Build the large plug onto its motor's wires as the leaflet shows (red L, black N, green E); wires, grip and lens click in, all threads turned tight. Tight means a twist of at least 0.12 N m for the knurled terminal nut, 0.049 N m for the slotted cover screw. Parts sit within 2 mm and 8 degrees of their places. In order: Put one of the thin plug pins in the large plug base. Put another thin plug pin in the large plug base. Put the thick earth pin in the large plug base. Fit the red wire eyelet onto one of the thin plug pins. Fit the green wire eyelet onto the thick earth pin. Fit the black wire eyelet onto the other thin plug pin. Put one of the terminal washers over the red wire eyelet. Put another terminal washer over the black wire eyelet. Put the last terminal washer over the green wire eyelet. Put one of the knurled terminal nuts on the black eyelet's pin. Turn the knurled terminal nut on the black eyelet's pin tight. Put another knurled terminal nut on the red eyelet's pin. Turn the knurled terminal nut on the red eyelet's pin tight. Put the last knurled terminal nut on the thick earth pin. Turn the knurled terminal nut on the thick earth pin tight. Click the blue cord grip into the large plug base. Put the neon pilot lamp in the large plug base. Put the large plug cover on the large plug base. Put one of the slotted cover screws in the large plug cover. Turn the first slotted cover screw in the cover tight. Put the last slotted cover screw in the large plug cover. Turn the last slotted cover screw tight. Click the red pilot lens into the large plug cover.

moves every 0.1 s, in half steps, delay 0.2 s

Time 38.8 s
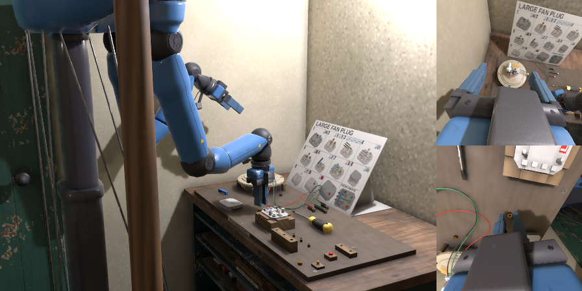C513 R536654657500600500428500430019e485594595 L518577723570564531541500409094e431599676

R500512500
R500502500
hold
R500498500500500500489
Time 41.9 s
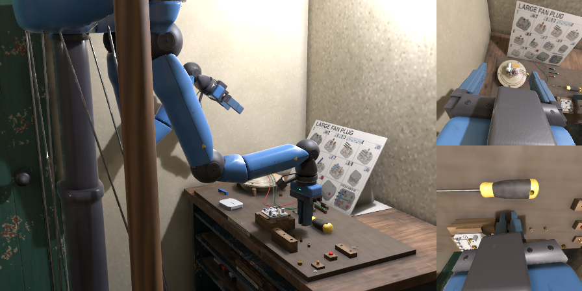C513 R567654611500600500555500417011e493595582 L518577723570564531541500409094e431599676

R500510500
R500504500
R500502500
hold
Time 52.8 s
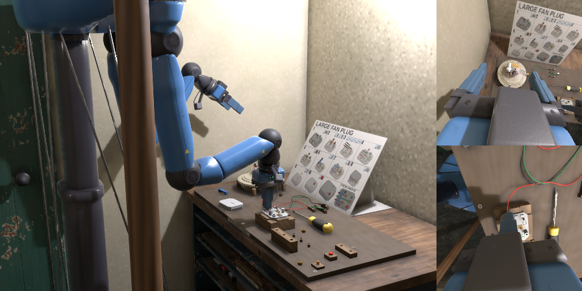C513 R539645632498599514591496541000e475599579 L518577723570564531541500409094e431599676

R502478501500500500510
R511468505501498496509
R527464513502494492500
R564476530502490488500
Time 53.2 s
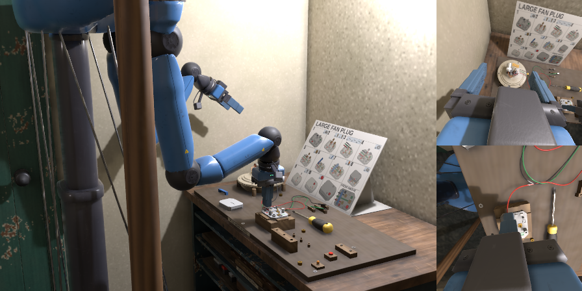C513 R539643632498599515591496541000e476599579 L518577723570564531541500409094e431599676

R599492545503488484500
R618498553504488480500
R624500553505486478500
R624500553505486478500
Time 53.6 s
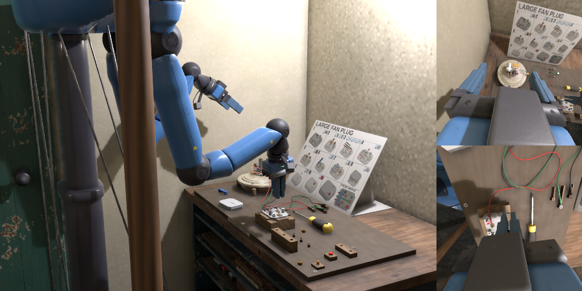C513 R553638639506598517587487547008e485596585 L517577723570564532541500409094e431599676

R616502551503486478500
R588528540503488478500
R555558525502488480500
R524562510502492486500
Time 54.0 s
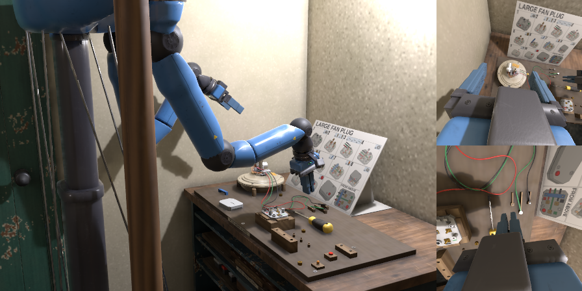C513 R582639651520596521577471557008e504587596 L518577723570564531541500409094e431599676

R506546502502496492500
R499526497
hold
hold
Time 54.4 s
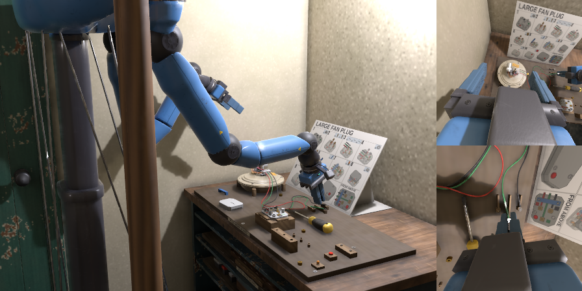C513 R587650654527594523572465560008e504587597 L518577723570564531541500409094e431599676

R500500500
hold
hold
R503508503
R505518504
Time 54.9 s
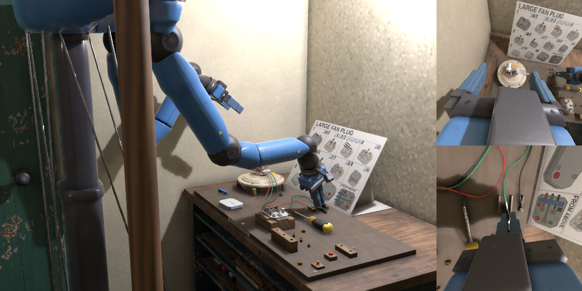C513 R587651653527593523572464560008e504587597 L518577723570564531541500409094e431599676

R505520504
R505514504
R503508503
hold
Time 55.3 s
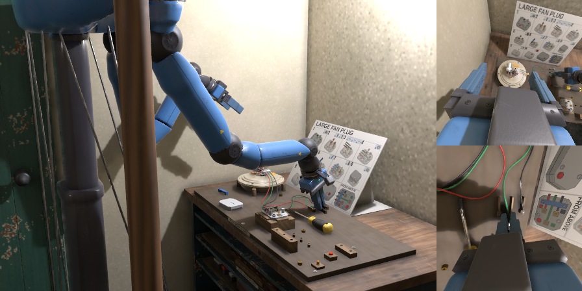C513 R588654654527593523572464560008e506585598 L518577723570564531541500409094e431599676

R498500499
R498500499498500499492
hold
hold
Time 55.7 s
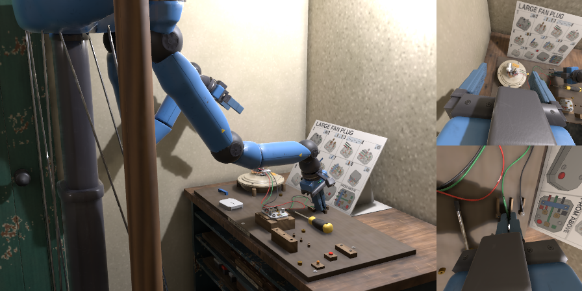C513 R588655654527593523572464560008e506585598 L518577723570564531541500409094e431599676

hold
hold
hold
hold
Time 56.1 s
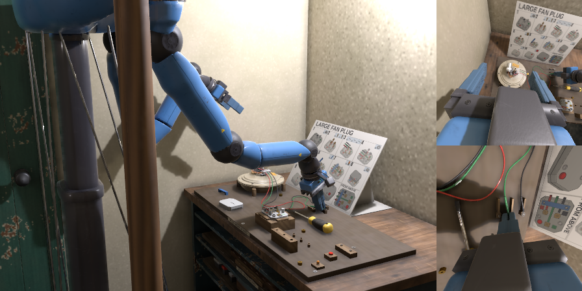C513 R588655654527594522572465560003e506585598 L518577723570564531541500409094e431599676

hold
R500498500507502504500
R500496500512502508500
R501496498515502511500
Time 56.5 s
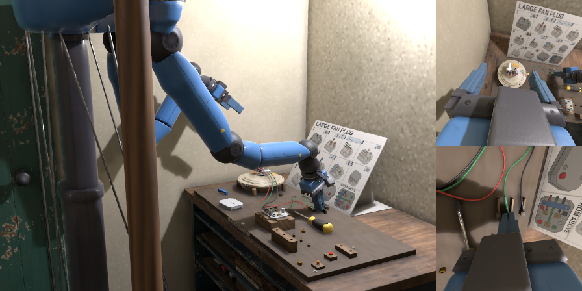C513 R588655655527594523572465560003e507585598 L518577723570564531541500409094e431599676

R500496500514504510500
R502496501510512507500
R504498501505518504500
R503498503502520501500
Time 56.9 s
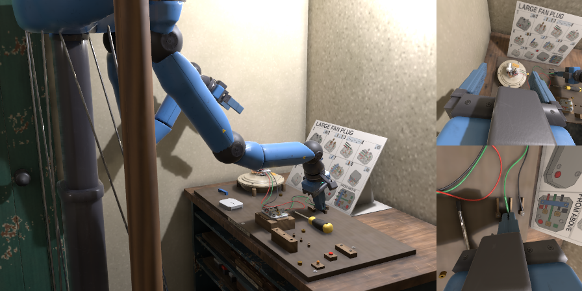C513 R588654655521592532576464554003e508585596 L518577723570564531541500409094e431599676

R503500503500522500500
R504500501498520499500
R502500501498518499500
hold
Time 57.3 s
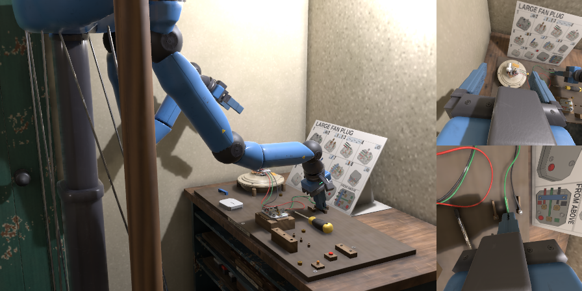C513 R589654655525592529584464540003e507585597 L518577723570564531541500409094e431599676

hold
hold
R500500500500502500510
R500500500500502500505
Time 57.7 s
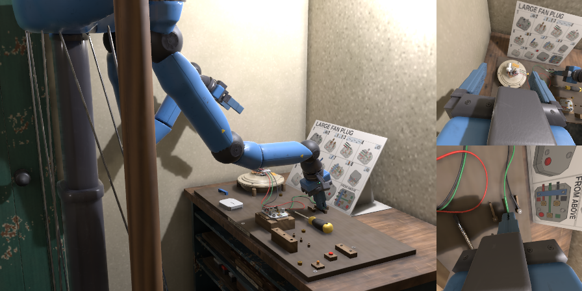C513 R589654655527592527586464535003e507585598 L518577723570564531541500409094e431599676

hold
hold
hold
hold
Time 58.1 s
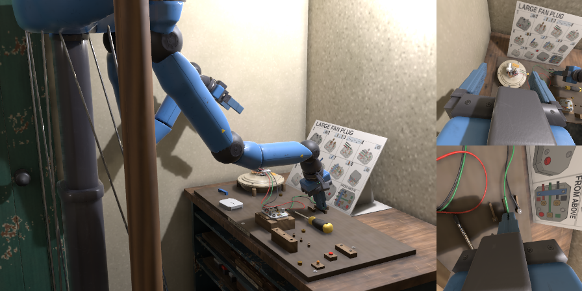C513 R589654655527592527587464535013e507585598 L518577723570564531541500409094e431599676

hold
hold
R500498500500496500500
R500498500498492499500
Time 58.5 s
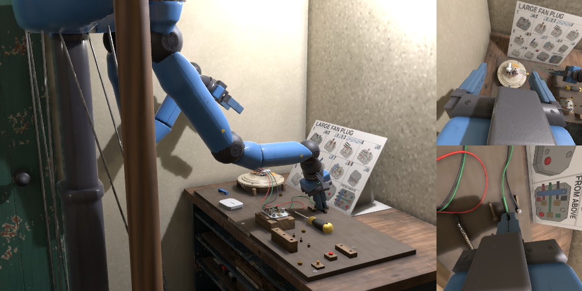C513 R589654655527592527587464535006e507585598 L518577723570564531541500409094e431599676

R500500500491498495500
R500502500485504493500
R496502505483506493500
R495500511485506493500
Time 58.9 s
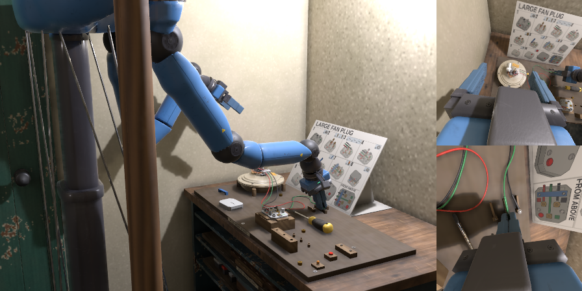C513 R589654655529593523585464538006e507585598 L518577723570564531541500409094e431599676

R493498517
R492498520
R489500522
R489500522
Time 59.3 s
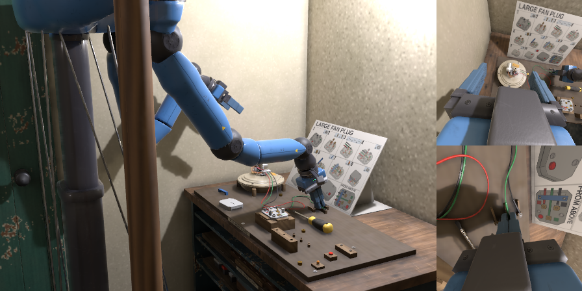C513 R588655659532593515585464538006e506583603 L518577723570564531541500409094e431599676

R489500522
R491500522
R491498522
R489498522
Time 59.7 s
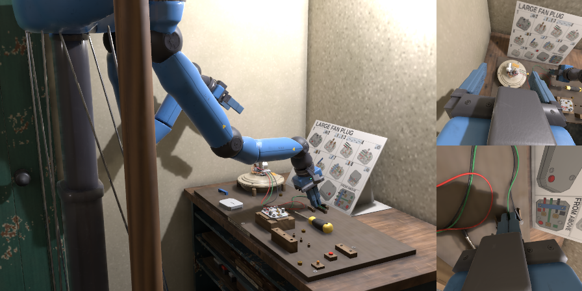C513 R586655663532593515585464538006e506582605 L518577723570564531541500409094e431599676

R491500516
R495500511
R498498506
R499498502
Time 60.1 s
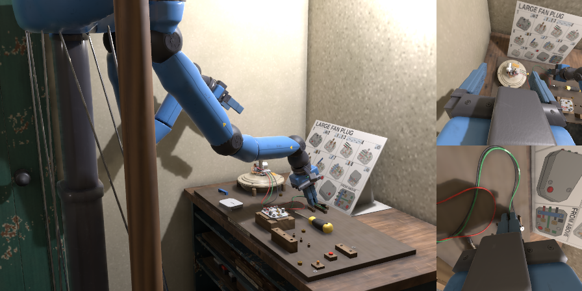C513 R584655667532593515585464538006e506581607 L518577723570564531541500409094e431599676

hold
hold
R500502500500502500500
R502504501500504500494
hold
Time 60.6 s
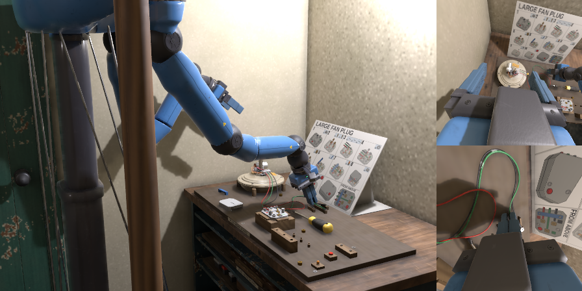C513 R584655667532593515585464538006e506581608 L518577723570564531541500409094e431599676

hold
hold
hold
hold
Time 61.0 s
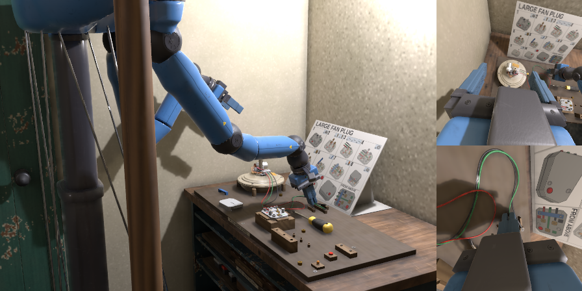C513 R584655668533593514586464537003e507581608 L518577723570564531541500409094e431599676

hold
R500486500
R500468500
R500456500
R500450500
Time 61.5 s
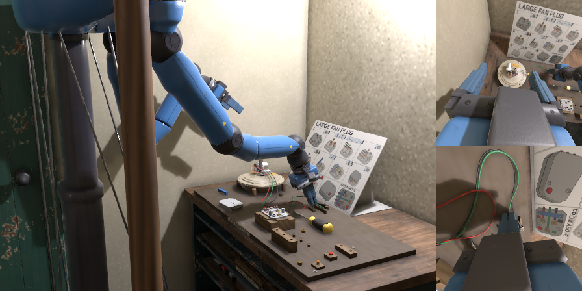C513 R584653668533593514586464537003e506582607 L518577723570564531541500409094e431599676

R498444499499500502500
R491440495498500506500
R461452471498498514500
R425468445496498520500
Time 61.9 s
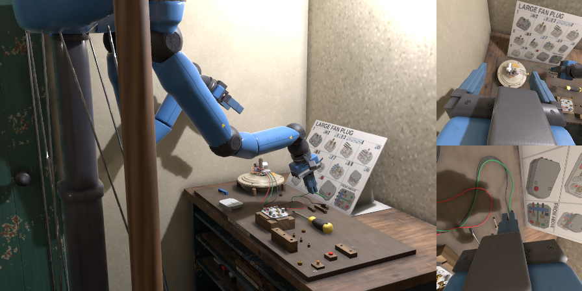C513 R584641668532594514586465537003e505583606 L518577723570564531541500409094e431599676

R400486429496498520500
R390496422498498520500
R387502419497498522500
R388504421495498522500
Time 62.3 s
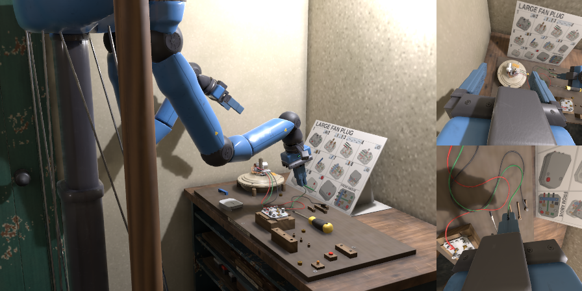C513 R567635656519597513589477539003e493592595 L518578723570564531541500409094e431599676

R400508431496498520500
R419514444497498518500
R452528466498500514500
R483536488
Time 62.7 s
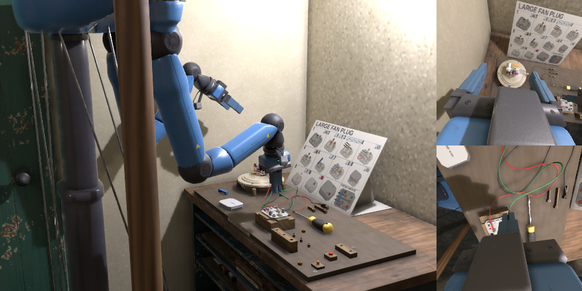C513 R544636640505599511591491540003e480598583 L518577723570564531541500409094e431599676

R498526499
hold
hold
hold
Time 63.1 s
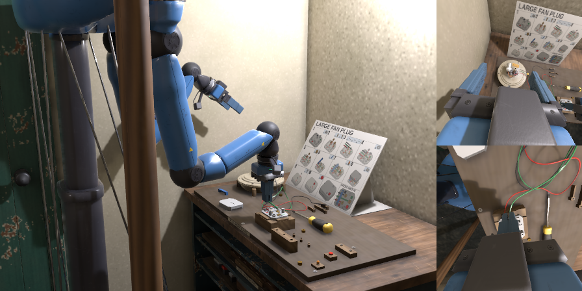C513 R540641637500599511592495540003e478598582 L518577723570564531541500409094e431599676

R498504499494500498500
R498510499489500495500
R500510500
R502508501
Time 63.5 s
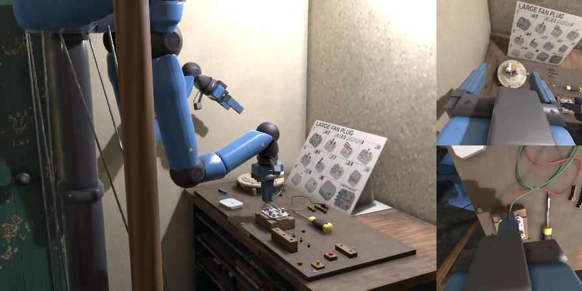C513 R540642637501600509592495540003e478598582 L518577723570564531541500409094e431599676

R502506501
R500506500
R500508500
R498510499
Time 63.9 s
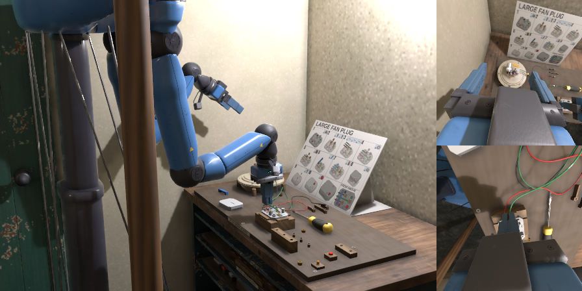C513 R540644637503600506591495540003e478598583 L518577723570564531541500409094e431599676

hold
hold
R500500500
hold
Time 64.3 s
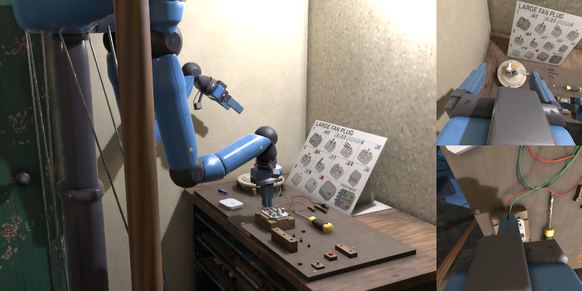C513 R540645637503600506591495540003e478598582 L518577723570564531541500409094e431599676

R500500500
hold
R500500500500500500510
R500500500500500500505
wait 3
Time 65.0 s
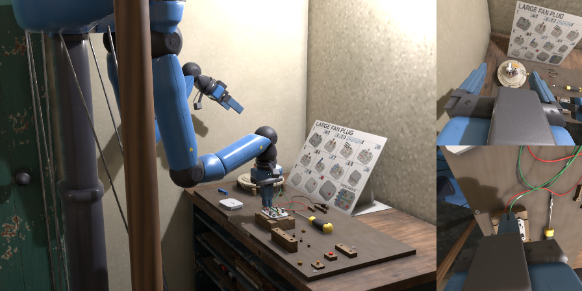C513 R540645637503600506591495540009e478598583 L518577723570564531541500409094e431599676

hold
hold
hold
hold
